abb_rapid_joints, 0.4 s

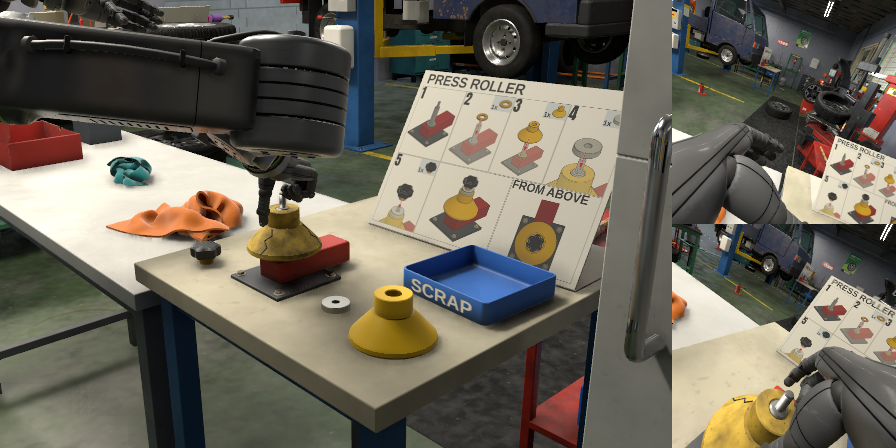R joints 82 38 -102 110 32 -46 87, 543 -24 114, 11 29 -95, 95 26 19, 44, tips 13 0 105, 12 78 105, 5 36 62, -8 34 56, -18 33 50. L joints 13 65 16 135 63 -65 96, 479 271 373, 49 -73 -47, -84 -55 -3, 81, tips 13 10 103, 18 -89 104, 3 -89 105, -11 -90 102, -24 -88 86. Torso joints 776. Base. Camera 2 -864 427, 57 75 -32, 79 -61 -1
T_ROB_R: MoveAbsJ [82.5,37.8,-102.1,109.6,31.8,-46.0,86.6], vmax, fine, tool0;
T_ROB_R: g_MoveTo 44.3;
T_ROB_R: Set_thumb [12.6,0.3,104.5];
T_ROB_R: Set_index [12.4,78.4,105.2];
T_ROB_R: Set_middle [5.1,36.1,62.3];
T_ROB_R: Set_ring [-8.4,33.6,55.5];
T_ROB_R: Set_little [-17.7,32.9,49.8];
T_ROB_L: MoveAbsJ [13.0,65.5,16.2,135.0,62.6,-65.2,96.2], vmax, fine, tool0;
T_ROB_L: g_MoveTo 80.6;
T_ROB_L: Set_thumb [12.6,10.3,103.3];
T_ROB_L: Set_index [17.8,-89.0,104.3];
T_ROB_L: Set_middle [3.4,-89.5,105.3];
T_ROB_L: Set_ring [-10.6,-90.1,102.1];
T_ROB_L: Set_little [-23.6,-87.9,85.7];
Set_torso [775.7];
Set_base [0.0,0.0,0.0];

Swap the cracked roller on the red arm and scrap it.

T_ROB_R: MoveAbsJ [81.3,37.5,-102.1,109.0,30.3,-45.7,87.0], vmax, fine, tool0;
T_ROB_R: g_MoveTo 44.6;
T_ROB_R: Set_thumb [12.6,-0.4,104.5];
T_ROB_R: Set_index [12.5,78.7,105.0];
T_ROB_R: Set_middle [5.2,36.1,62.4];
T_ROB_R: Set_ring [-8.4,33.6,54.9];
T_ROB_R: Set_little [-18.3,33.7,49.4];
T_ROB_L: MoveAbsJ [13.0,65.5,16.2,135.0,62.7,-65.2,96.2], vmax, fine, tool0;
Set_base [0.1,-0.1,0.0];
